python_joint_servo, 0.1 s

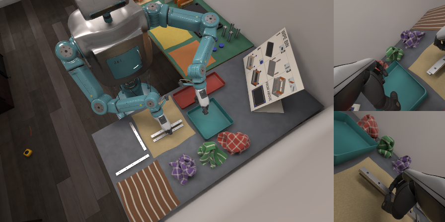R joints 56 2 -57 83 7 -87 57, 572 14 792, 0 0 -100, 100 -2 0, 3, tips 18 34 106, 18 60 108, 6 45 63. L joints 98 49 -96 103 55 -60 60, 594 223 883, -1 0 -100, -100 8 0, 32, tips 15 -15 109, 15 -79 109, 6 -44 74. Torso joints 235. Base. Camera 912 -132 1781, -40 19 -90, 51 86 -5
right.servo_j([0.983, 0.029, -1.000, 1.445, 0.131, -1.514, 1.000])
right.gripper.move(0.003)
right.move_thumb(0.018, 0.034, 0.106)
right.move_index(0.018, 0.060, 0.108)
right.move_middle(0.006, 0.045, 0.063)
left.servo_j([1.703, 0.863, -1.668, 1.792, 0.955, -1.055, 1.040])
left.gripper.move(0.032)
left.move_thumb(0.015, -0.015, 0.109)
left.move_index(0.015, -0.079, 0.109)
left.move_middle(0.006, -0.044, 0.074)
torso.move(0.235)
base.move(0.000, 0.000, 0.000)

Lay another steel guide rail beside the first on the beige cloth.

right.servo_j([0.967, 0.027, -1.007, 1.422, 0.116, -1.479, 1.007])
right.gripper.move(0.000)
right.move_thumb(0.018, 0.039, 0.103)
right.move_index(0.019, 0.055, 0.105)
